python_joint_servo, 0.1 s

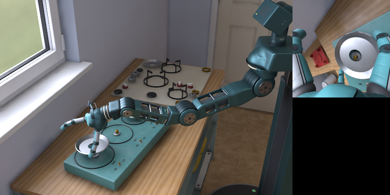R joints -13 67 47 -20 -41 -161, 835 125 138, 56 0 -83, -83 1 -56, 148, tips 0 -97 145, 79 45 148, -79 45 148. Torso joints 449. Base. Camera 602 1311 1004, -2 -87 -49, -100 3 -1
arm.servo_j([-0.220, 1.161, 0.812, -0.342, -0.717, -2.811])
arm.gripper.move(0.148)
arm.move_thumb(0.000, -0.097, 0.145)
arm.move_index(0.079, 0.045, 0.148)
arm.move_middle(-0.079, 0.045, 0.148)
torso.move(0.449)
base.move(0.000, 0.000, 0.000)

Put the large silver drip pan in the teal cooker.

arm.servo_j([-0.246, 1.129, 0.858, -0.371, -0.740, -2.786])
arm.move_index(0.071, 0.041, 0.152)
arm.move_middle(-0.071, 0.041, 0.152)
